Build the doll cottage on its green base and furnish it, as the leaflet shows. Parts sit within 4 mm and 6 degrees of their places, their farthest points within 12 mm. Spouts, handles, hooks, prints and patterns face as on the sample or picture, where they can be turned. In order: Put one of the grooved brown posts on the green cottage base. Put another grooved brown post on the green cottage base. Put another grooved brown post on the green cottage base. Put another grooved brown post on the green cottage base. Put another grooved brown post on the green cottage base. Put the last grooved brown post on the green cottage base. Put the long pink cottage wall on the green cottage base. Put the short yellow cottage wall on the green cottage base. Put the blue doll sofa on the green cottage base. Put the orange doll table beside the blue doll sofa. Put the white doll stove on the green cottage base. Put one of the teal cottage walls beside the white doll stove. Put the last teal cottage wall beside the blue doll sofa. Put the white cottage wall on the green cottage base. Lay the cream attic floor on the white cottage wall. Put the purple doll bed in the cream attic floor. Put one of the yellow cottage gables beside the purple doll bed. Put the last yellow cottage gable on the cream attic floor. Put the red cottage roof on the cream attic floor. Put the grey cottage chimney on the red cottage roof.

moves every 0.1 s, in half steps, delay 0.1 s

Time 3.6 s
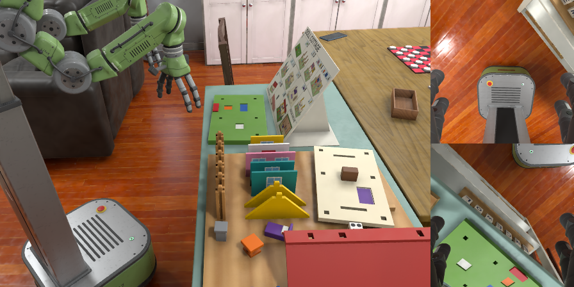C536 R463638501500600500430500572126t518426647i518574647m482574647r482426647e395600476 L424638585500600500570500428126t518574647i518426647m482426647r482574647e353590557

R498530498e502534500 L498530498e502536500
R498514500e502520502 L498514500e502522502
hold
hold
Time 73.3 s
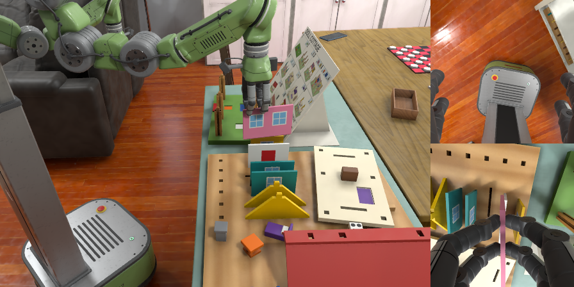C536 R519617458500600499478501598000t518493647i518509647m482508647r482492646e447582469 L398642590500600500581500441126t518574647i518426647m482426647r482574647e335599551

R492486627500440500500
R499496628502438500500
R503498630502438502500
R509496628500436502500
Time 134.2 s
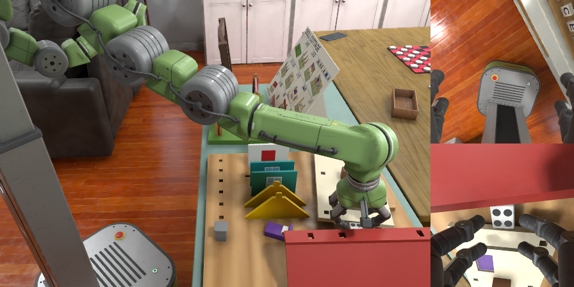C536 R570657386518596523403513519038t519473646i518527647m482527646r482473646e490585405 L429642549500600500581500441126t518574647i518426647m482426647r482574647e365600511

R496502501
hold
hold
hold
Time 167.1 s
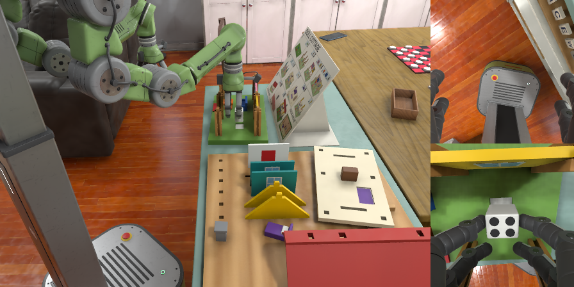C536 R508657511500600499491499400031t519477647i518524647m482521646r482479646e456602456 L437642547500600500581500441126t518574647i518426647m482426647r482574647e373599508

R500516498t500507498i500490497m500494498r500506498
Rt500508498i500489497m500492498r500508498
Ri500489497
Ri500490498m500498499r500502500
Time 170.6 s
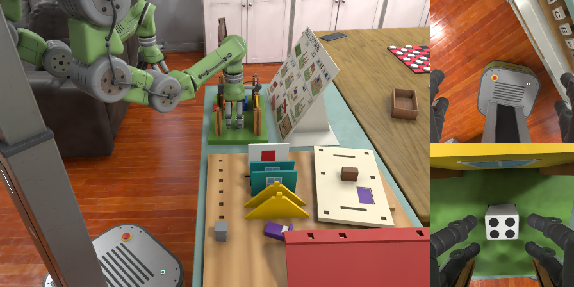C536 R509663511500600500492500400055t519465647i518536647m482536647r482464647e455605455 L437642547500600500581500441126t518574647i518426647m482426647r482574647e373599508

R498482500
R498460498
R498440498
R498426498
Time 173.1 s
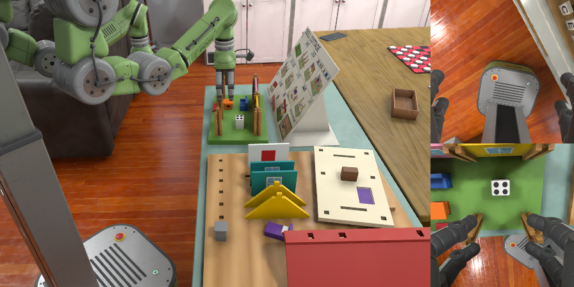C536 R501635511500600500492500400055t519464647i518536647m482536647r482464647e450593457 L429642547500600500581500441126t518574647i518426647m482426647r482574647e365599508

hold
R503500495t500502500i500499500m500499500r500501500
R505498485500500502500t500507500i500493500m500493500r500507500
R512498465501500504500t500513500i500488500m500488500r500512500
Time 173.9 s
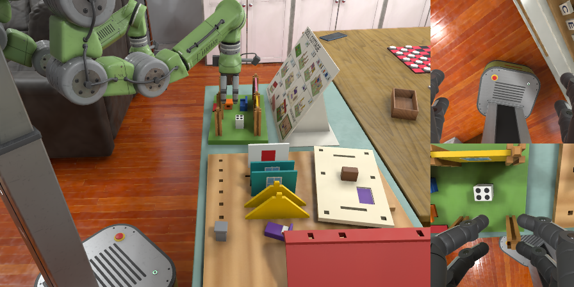C536 R507635496495600501493501400024t519481647i518522647m482521647r482479647e451591450 L429642547500600500581500441126t518574647i518426647m482426647r482574647e365599508

R549500377500498512500t500502499m500498499r500502499
R549500377498498513500t500507498i500494498m500492498r500506498
R547500376498498513500t500501500i500498500m500498500r500502500
R547498376498496511500i500498500
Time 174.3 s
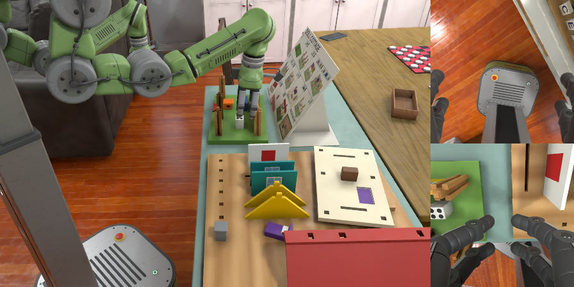C536 R517635470485599502494501400013t519487646i518516646m482515646r482485646e456585442 L429642547500600500581500441126t518574647i518426647m482426647r482574647e366600509

R549498377498496511500m500501501
R551498377498498513500
R549500377498498513500
R545506388498498511500
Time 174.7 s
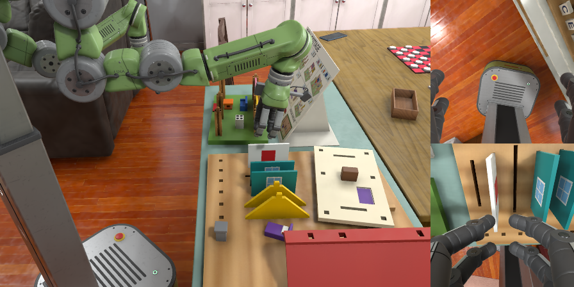C536 R528635443475597502496501400014t519485647i518515646m482516647r482485647e468578435 L429642547500600500581500441126t518574647i518426647m482426647r482574647e366600509

R537512402499498508500
R528524428499498504500
R518534452498498502500
R508530476
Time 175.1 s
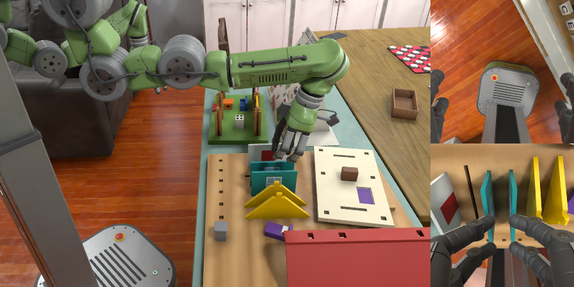C536 R535640424469595502497501400014t519485647i518515646m482516647r482485647e479577429 L429642547500600500581500441126t518574647i518426647m482426647r482574647e365600508

R501518494
R498508500
hold
hold
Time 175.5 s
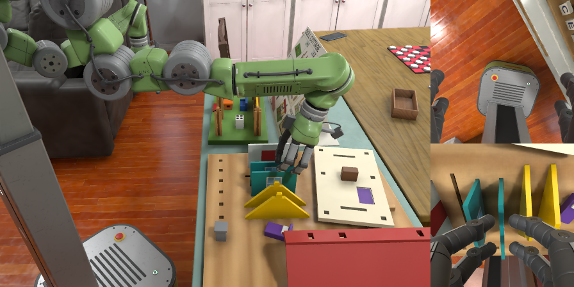C536 R536644422469595501498500400014t519485647i518515646m482516647r482485647e479579429 L429642547500600500581500441126t518574647i518426647m482426647r482574647e365599508

hold
hold
R498496500
hold
hold
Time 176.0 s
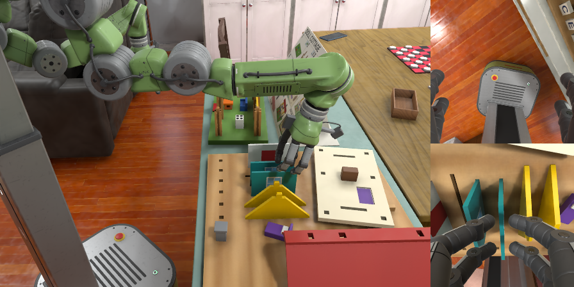C536 R536643422469595501498500400014t519485647i518515646m482516647r482485647e479579429 L429642547500600500581500441126t518574647i518426647m482426647r482574647e366599508

hold
R496504501
R496514501
R498522500
R498524500
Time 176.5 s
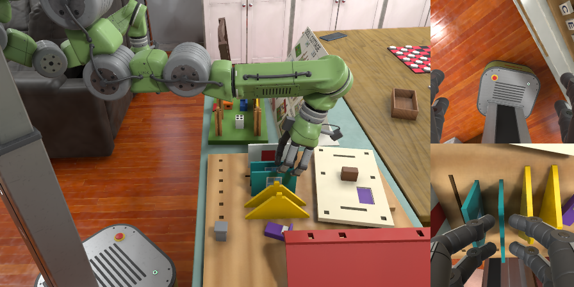C536 R536647422469595501498500400014t519485647i518515646m482516647r482485647e479581429 L429642547500600500581500441126t518574647i518426647m482426647r482574647e366599508

R498520500
R496512501
R496504501
hold
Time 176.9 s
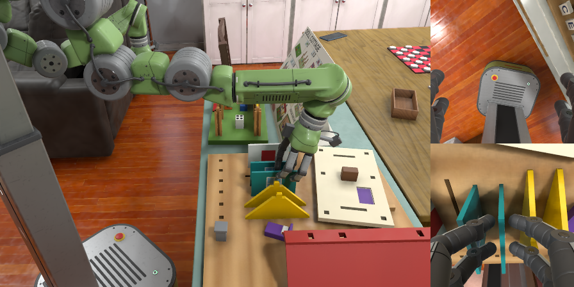C536 R536650422469595501498500400014t519485647i518515646m482516647r482485647e479583429 L429642547500600500581500441126t518574647i518426647m482426647r482574647e366599508

hold
R498498498t500506500i500495500m500494500r500505500
hold
Rt500506500i500495500m500494500r500505500
Rt500506500i500495500m500494500r500506500
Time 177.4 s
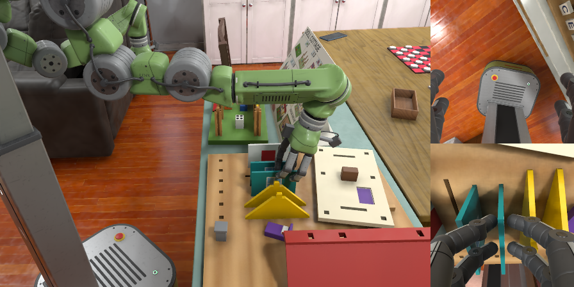C536 R536650422469595501498500400006t519490647i518512647m482511647r482489647e479583429 L429642547500600500581500441126t518574647i518426647m482426647r482574647e366599508

Rt500501500i500495500m500494500r500505500
Ri500499500m500499499r500503500
R496500501t500508496i500490495m500489494r500509495
Rt500515493i500482491m500481490r500519490
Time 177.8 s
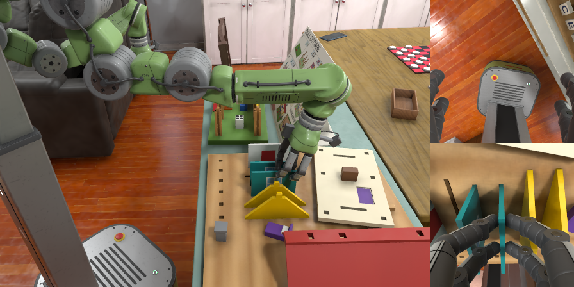C536 R536650422469595501498500400002t519491647i518510647m482509647r482491647e479583429 L429642547500600500581500441126t518574647i518426647m482426647r482574647e366599508

Rt500519490i500476487m500474486r500525486
hold
Rr500523487
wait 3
R498492498
R498484498
R498466500
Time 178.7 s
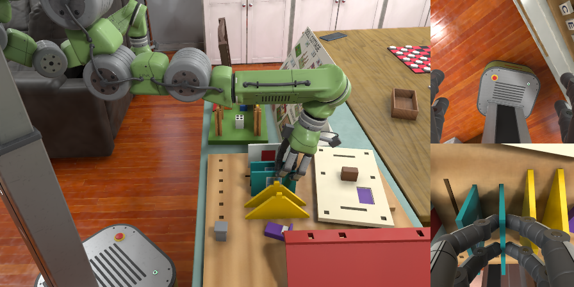C536 R536649422469595501498500400000t519493646i518509646m482508647r482492646e479582429 L429642547500600500581500441126t518574647i518426647m482426647r482574647e366599508

R498446500
R498426502
R501416506e507454503
R514412520e519450507 Le500500500
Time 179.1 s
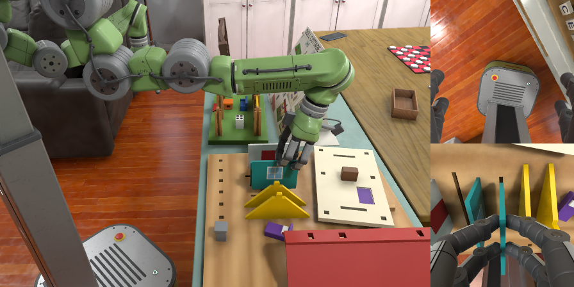C536 R536637422469595501498500400000t519493646i518509646m482508646r482492646e479574429 L429642547500600500581500441126t518574647i518426647m482426647r482574647e365599508

R529416537
R544426563
R556440585500502502500
R557460600
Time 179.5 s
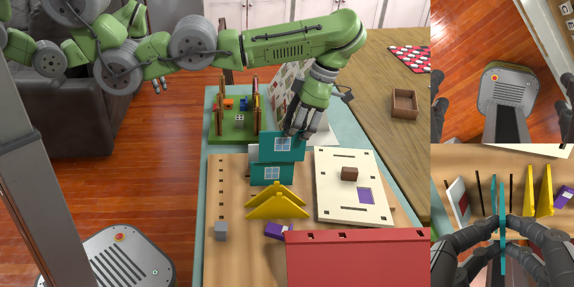C536 R544620433469595501497500400000t519493646i518509646m482508646r482492646e489561434 L429642547500600500581500441126t518574647i518426647m482426647r482574647e366599509

R548478607500502498500
R532490608500502498500
R513496605
R494498601502504498500
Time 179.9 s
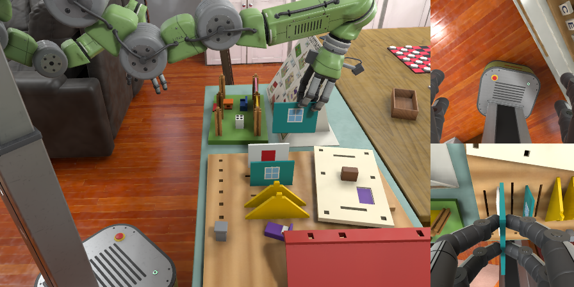C536 R554616456468595500496499400000t519493646i518509646m482508646r482492646e498559445 L430642547500600500581500441126t518574647i518426647m482426647r482574647e365599508

R476500594
R457500589
R440498586502502500500
R421498581500504500500i500476487
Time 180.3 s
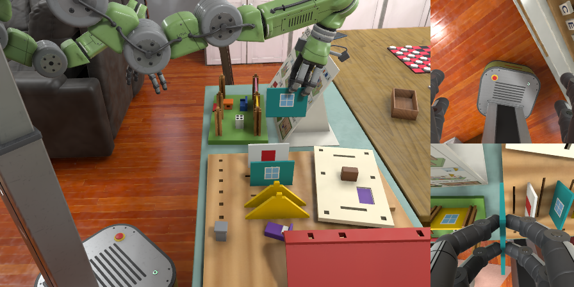C536 R548616476469595501494500400000t519493646i518509646m482508646r482492646e492562454 L429642547500600500581500441126t518574647i518426647m482426647r482574647e365599508

R406498574
R400498563
R400500553500502502500
R417504537
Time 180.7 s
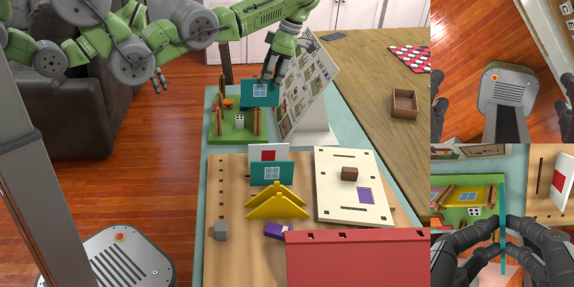C536 R528616492470595502493499400000t519493646i518509646m482508646r482492646e476565458 L429642547500600500581500441126t518574647i518426647m482426647r482574647e365599508

R441508523
R468512512
R487514504
hold
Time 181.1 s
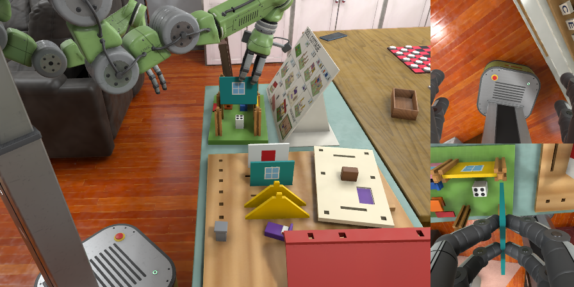C536 R518618497469595502492499400000t519493646i518509646m482508646r482492646e470568458 L429642547500600500581500441126t518574647i518426647m482426647r482574647e365599508

hold
hold
hold
R496504499500498500500
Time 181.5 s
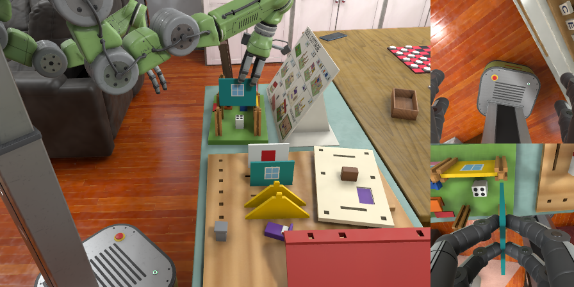C536 R518619497469595502492499400000t519493646i518509646m482508646r482492646e470568458 L429642547500600500581500441126t518574647i518426647m482426647r482574647e365599508

R496508499500496500500
R498510498
R498510500
R498510500
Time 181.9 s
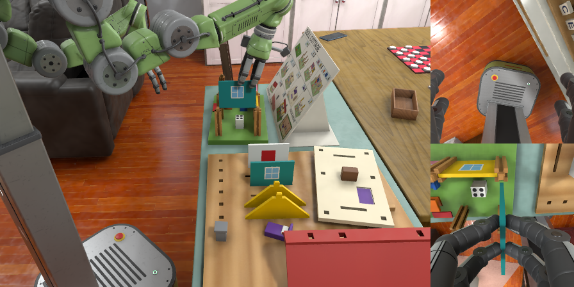C536 R517621497469595501494499400000t519493646i518509646m482508646r482492646e470570458 L429642547500600500581500441126t518574647i518426647m482426647r482574647e365599508

R498508498
R498508498
R496508499
R498508498
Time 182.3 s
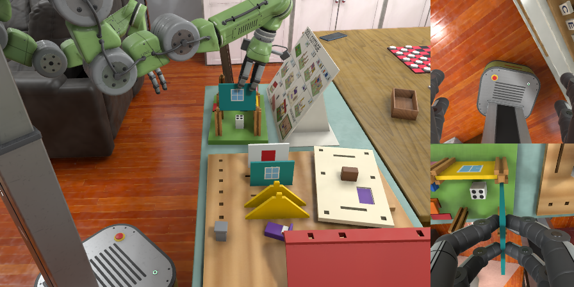C536 R517624497469595501494499400000t519493646i518509646m482508646r482492646e470572458 L429642547500600500581500441126t518574647i518426647m482426647r482574647e365599508

R498508498
R498506500
hold
hold
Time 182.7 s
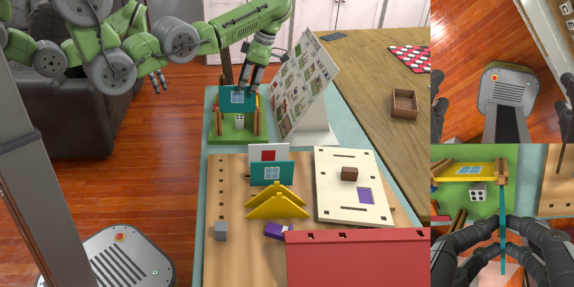C536 R517625497469595501494499400000t519493646i518509646m482508646r482492646e470573458 L429642547500600500581500441126t518574647i518426647m482426647r482574647e365599508

hold
R498510498
R498522498
R498534498e498524500
R498544498e498524500
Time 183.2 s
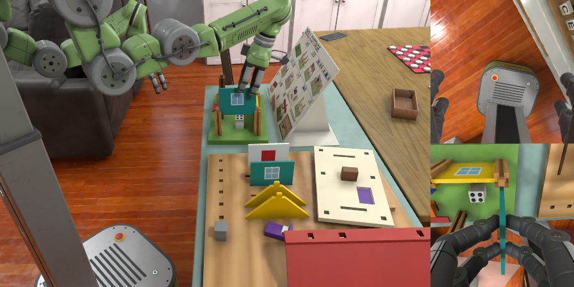C536 R517628497469595501494499400000t519493646i518509646m482508646r482492646e470576458 L429642547500600500581500441126t518574647i518426647m482426647r482574647e365600508

R498550500e498528500
R498550500
R498546500
R498540498
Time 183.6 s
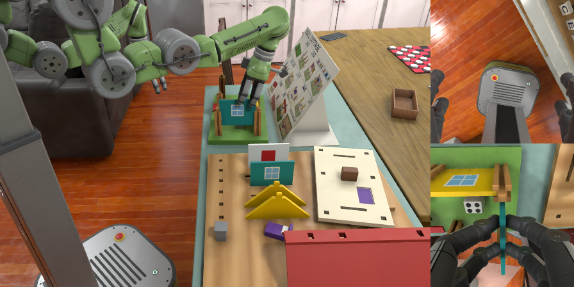C536 R517640497468595501494499400000t519493646i518509646m482508646r482492646e470583458 L429642547500600500581500441126t518574647i518426647m482426647r482574647e366600509

R498530498t500516492i500475486m500476487
R498522498
R498516498
R498510500
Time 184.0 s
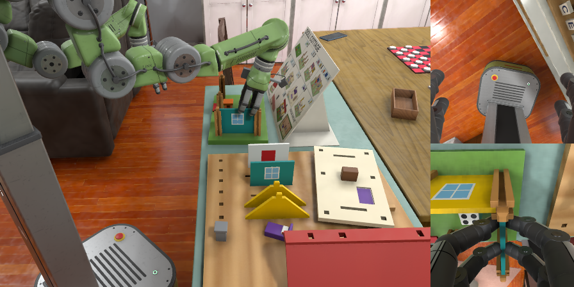C536 R517646497469595501494499400000t519493646i518509646m482508646r482492646e470586458 L429642547500600500581500441126t518574647i518426647m482426647r482574647e366600509

R498504500
R498504498
hold
hold
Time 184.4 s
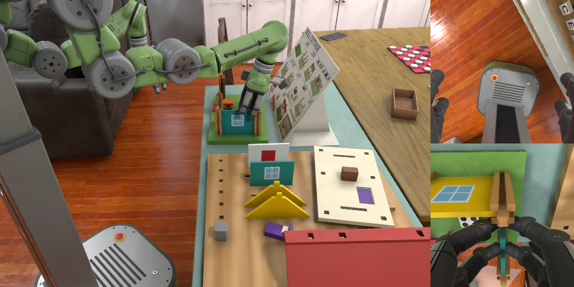C536 R517647497469595501494499400001t519492647i518509646m482509647r482491646e470586458 L429642547500600500581500441126t518574647i518426647m482426647r482574647e366600509

R498502498t500508496i500487494m500487494r500512494
R498500498t501500500i500499500m500499500r500501500
Rt500499500i500501500m500501500r500499500
Rt500499500i500501500m500502500r500499500
Rt500498500i500502500r500498500
Rt500498500i500502500m500502500r500498500
Rt500493500i500506500m500506500r500494500
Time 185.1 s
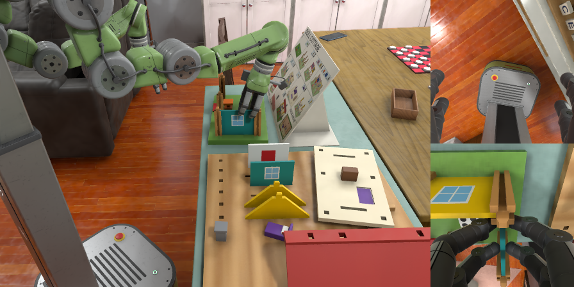C536 R517647497469595501494499400006t519489647i518512647m482511647r482489647e470586458 L429642547500600500581500441126t518574647i518426647m482426647r482574647e366600509

Rt500495500i500504500m500505500
Rr500496500
hold
hold
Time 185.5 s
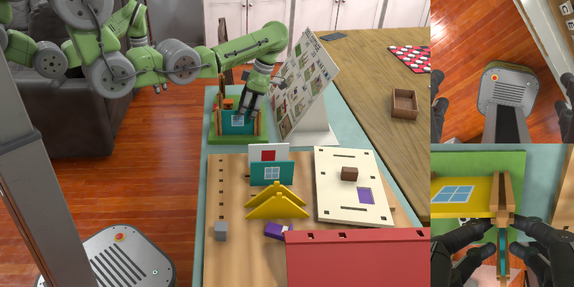C536 R517647497469595501494499400015t519484647i518516647m482516647r482484647e470586458 L429642547500600500581500441126t518574647i518426647m482426647r482574647e366600509

R498492498
R498482498
R498464498500502498500
R498448498
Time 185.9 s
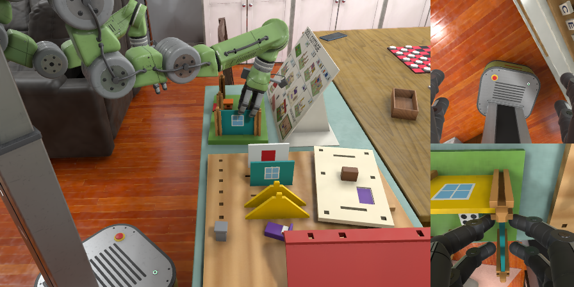C536 R517643497469595502493499400015t519484647i518516647m482516647r482484647e470584457 L429642547500600500581500441126t518574647i518426647m482426647r482574647e366600509

R497450494500508500500
R498462486500518500500e496476489
R500478478500528498500e488492480
R501490469499540496500e481512473
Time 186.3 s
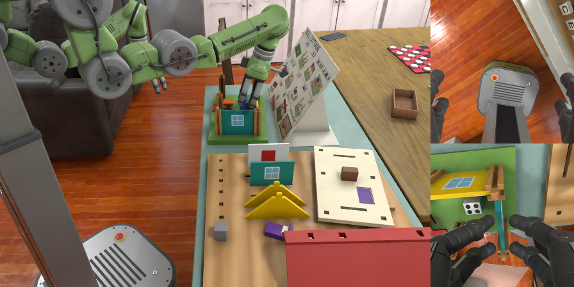C536 R518635494471596505480500402015t519484647i518516647m482516647r482484647e468580455 L429642547500600500581500441126t518574647i518426647m482426647r482574647e366600509

R499498462497550496500
R500498457497554496500 L498498498
R500500457497554494500
R501500459497556494500
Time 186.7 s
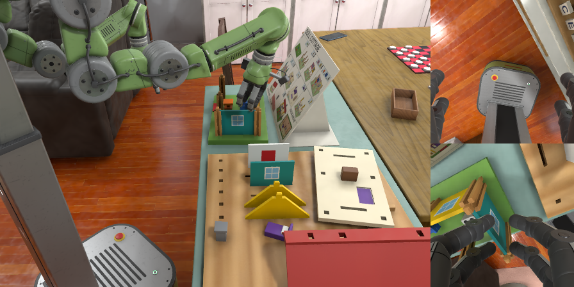C536 R518635486479597514444500417015t519484647i518516647m482516647r482484647e461586448 L429642547500600500581500441126t518574647i518426647m482426647r482574647e366600508

R501500459495558497500
R500498457495556497500
R500498457495556497500
R501500459493556497500
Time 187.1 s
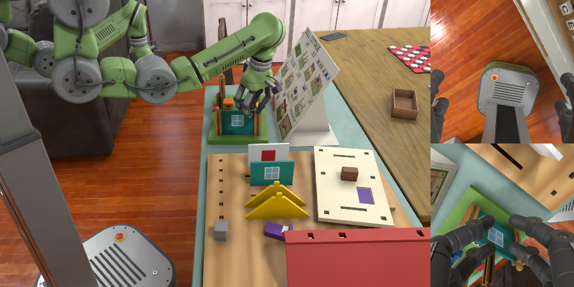C536 R519635477489598519414500449015t519484647i518516647m482516647r482484647e455593442 L429642547500600500581500441126t518574647i518426647m482426647r482574647e366600509

R501500459494556499500
R501500459494556499500
R501498459494556499500
R499500460494556499500
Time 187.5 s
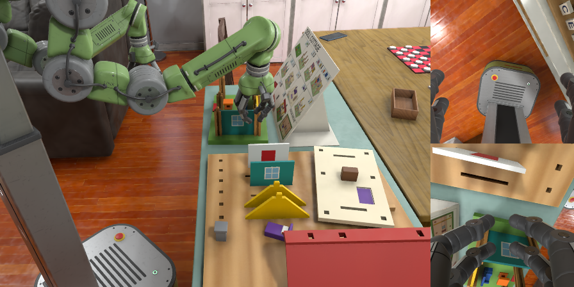C536 R520635468498599517401499489015t519484647i518516647m482516647r482484647e451597439 L429642547500600500581500441126t518574647i518426647m482426647r482574647e366600509

R501498461494556499500
R501500461494556501500e488504492
R501498459494556501500e490500492
R501498459494556501500e493502493
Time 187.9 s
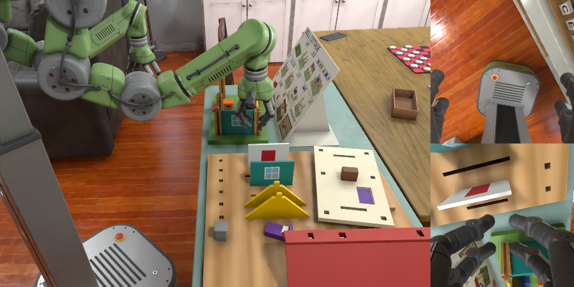C536 R521635459504599513405500532015t519484647i518516647m482516647r482484647e447599437 L429642547500600500581500441126t518574647i518426647m482426647r482574647e366600509

R501500459494556503500e497502494
R503498461494556503500e499496494
R503498461494556503500e501496496
R503498459495556505500e501492496 Le500502500
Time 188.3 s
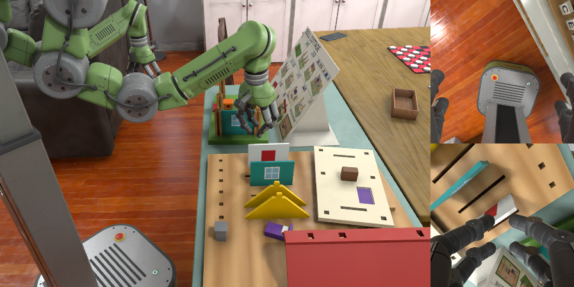C536 R522635450506600507427500569015t519484647i518516647m482516647r482484647e447599436 L429642547500600500581500441126t518574647i518426647m482426647r482574647e366600509

R501500459495556505500e503488495 Le500504500
R501500459497556505500e503492495
R503500461497558505500
R503500461497556505500
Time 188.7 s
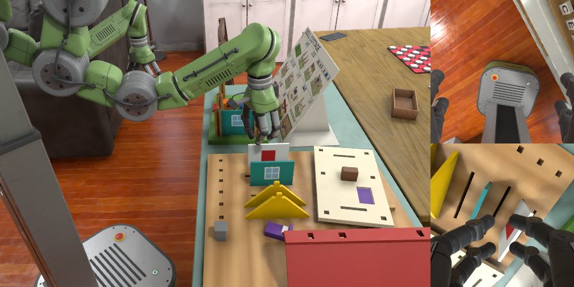C536 R523635441504600502463500593015t519484647i518516647m482516647r482484647e448598435 L429642547500600500581500441126t518574647i518426647m482426647r482574647e366600509

R501510463499552504500
R502522465499546504500
R501534473499534504500
R499540484498522502500
